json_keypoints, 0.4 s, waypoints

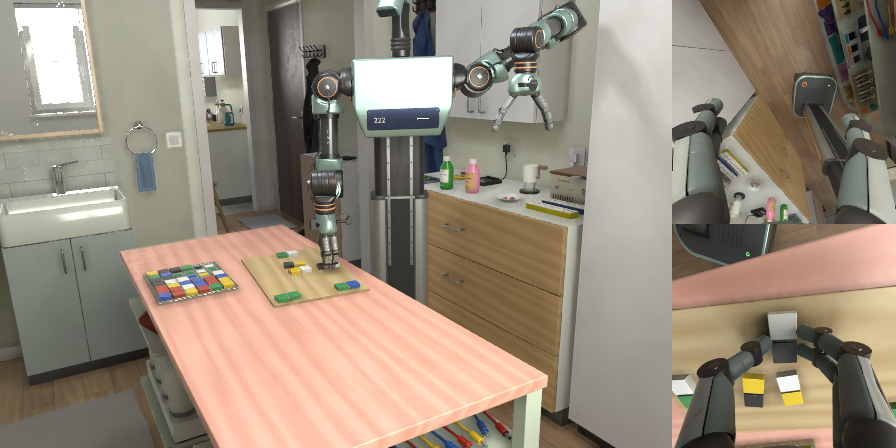R 392 -242 28, -1 0 -100, 94 34 -1, 26, tips 0 -22 145, 12 21 146, -12 21 146. L 314 327 392, 0 0 -100, 0 -100 0, 126, tips 0 75 145, 12 -74 147, -12 -74 147. Base. Camera 1963 -128 564, -96 -5 -26, -4 100 -4
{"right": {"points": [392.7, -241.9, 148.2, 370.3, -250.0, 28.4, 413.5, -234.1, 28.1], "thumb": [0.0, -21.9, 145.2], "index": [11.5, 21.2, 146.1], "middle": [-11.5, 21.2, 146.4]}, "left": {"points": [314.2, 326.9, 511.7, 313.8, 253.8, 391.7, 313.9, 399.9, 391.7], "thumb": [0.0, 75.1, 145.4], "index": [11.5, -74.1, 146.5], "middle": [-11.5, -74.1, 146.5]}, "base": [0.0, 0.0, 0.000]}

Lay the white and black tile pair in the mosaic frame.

{"right": {"points": [390.9, -261.3, 168.3, 375.9, -266.9, 48.4, 404.3, -256.3, 48.2], "thumb": [0.0, -12.3, 142.5], "index": [11.5, 15.9, 144.8], "middle": [-11.5, 14.6, 144.5]}, "left": {"points": [314.2, 327.2, 511.6, 313.8, 254.2, 391.6, 313.9, 400.3, 391.7]}, "base": [0.1, 0.0, 0.000]}
